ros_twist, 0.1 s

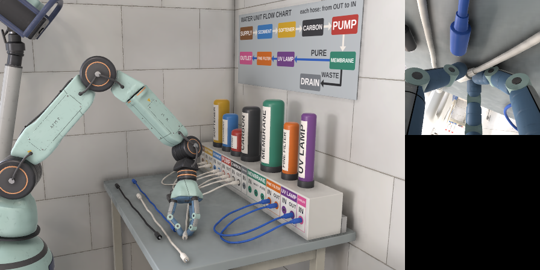R 400 -227 12, -20 -50 -84, 96 -27 -7, 5, tips 0 -16 145, 3 6 143, -7 6 145. Base. Camera 4 -1270 523, 39 90 -20, 92 -39 0

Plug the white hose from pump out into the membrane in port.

twist: {linear: {x: 0.000, y: 0.000, z: 0.000}, angular: {x: 0.00, y: 0.00, z: 0.00}}
gripper: {position: 0.040}
thumb: {thumb_x: 0.000, thumb_y: 0.000, thumb_z: 0.000}
index: {index_x: 0.000, index_y: 0.000, index_z: 0.000}
middle: {middle_x: 0.000, middle_y: 0.000, middle_z: 0.000}
cmd_vel: {linear: {x: 0.000, y: 0.000}, angular: {z: 0.00}}
